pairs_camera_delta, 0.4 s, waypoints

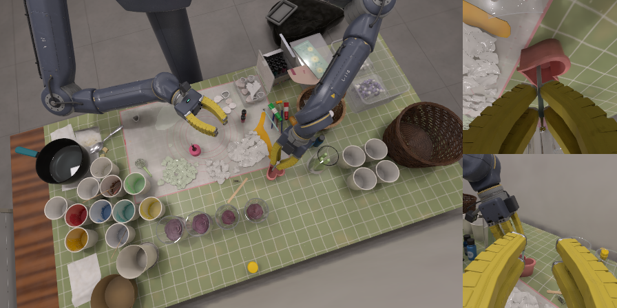R -36 -89 766, 80 57 -19, -60 77 -22, 31. L 166 34 860, -28 58 77, 74 63 -21, 2. Camera 931, -3 -29 -96

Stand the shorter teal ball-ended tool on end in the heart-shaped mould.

R: position x=+0 y=+0 z=+0 rotation rx=+0.1 ry=-0.1 rz=+0.2 grip=-1 | L: position x=+0 y=+1 z=+3 rotation rx=+0.0 ry=+0.0 rz=-0.1 grip=+14
